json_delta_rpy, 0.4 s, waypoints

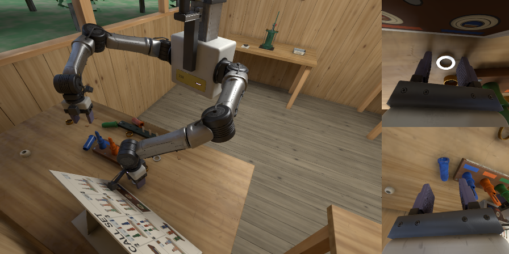R 615 -186 150, 0 0 -100, -67 74 0, 51. L 621 150 15, 0 0 -100, -6 -100 0, 51. Base. Camera 828 548 692, -61 -43 -67, -62 78 6

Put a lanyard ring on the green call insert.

{"right": {"position": {"x": 0.0, "y": -0.1, "z": 0.0}}, "left": {"position": {"x": 0.3, "y": 0.0, "z": -0.3}, "rotation": {"roll": -0.1, "pitch": -0.2, "yaw": 0.0}, "grip": 0.30}, "base": {"forward": -0.2, "left": 0.0, "turn_left": 0.0}}
